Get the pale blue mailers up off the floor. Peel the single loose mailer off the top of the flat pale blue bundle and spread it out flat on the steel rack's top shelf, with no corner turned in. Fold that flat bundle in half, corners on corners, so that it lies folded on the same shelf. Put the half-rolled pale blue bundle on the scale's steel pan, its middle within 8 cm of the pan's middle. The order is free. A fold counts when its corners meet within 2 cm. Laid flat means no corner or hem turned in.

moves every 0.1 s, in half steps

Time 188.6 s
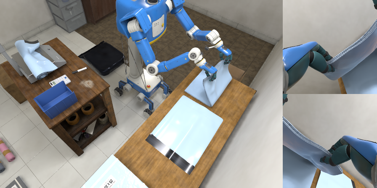C556 R624742444529593476570462440005t526526626i521549625m506543622e526755483 L659743484529593475430538561006t505474625i521457623m507449626e616749582

hold
hold
R496492504
hold
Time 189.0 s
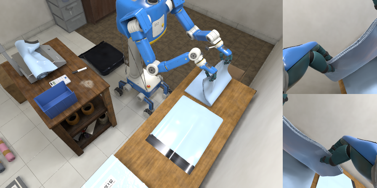C556 R624742444528593476570463440005t526526626i521549625m506542622e526755483 L659742484528593475430538561006t505474625i521457623m507449626e616749582

hold
L497496503
hold
hold
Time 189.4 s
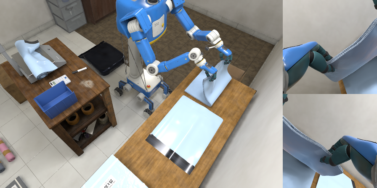C556 R624743444528593476570463439005t526526626i521549625m506542622e526755483 L659743484528593475430537561006t505474625i521457623m507449626e616749582

hold
hold
hold
hold
